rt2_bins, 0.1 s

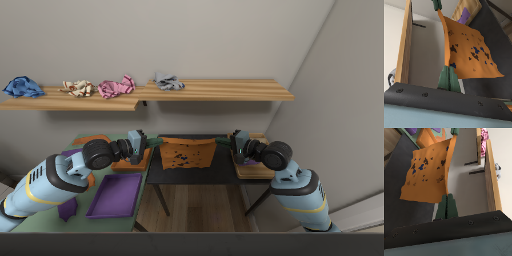R 470 -111 283, 62 69 -38, 27 27 93, 2. L 468 136 283, 60 -70 -39, -25 30 -92, 2. Base. Head 0 42. Camera 109 0 680, 74 0 -67, 0 -100 0

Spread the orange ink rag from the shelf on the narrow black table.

0 128 128 128 128 128 128 247 128 128 128 128 128 128 247 128 128 128 128 128
